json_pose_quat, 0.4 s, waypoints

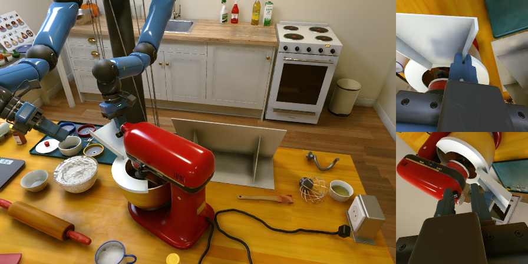R 740 -293 349, 21 71 -68, -71 -37 -61, 28. L 639 -116 247, 18 9 -98, -44 90 0, 2. Base. Camera 1471 -150 837, -75 29 -60, 35 94 1
{"right": {"position": [0.740, -0.293, 0.349], "rotation": [0.398, -0.824, 0.398, 0.062], "gripper": 0.028}, "left": {"position": [0.639, -0.116, 0.247], "rotation": [0.100, -0.227, 0.969, 0.024], "gripper": 0.002}, "base": [0.000, 0.000, 0.000]}

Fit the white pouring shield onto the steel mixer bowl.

{"right": {"rotation": [0.398, -0.824, 0.398, 0.063]}, "left": {"gripper": 0.026}}
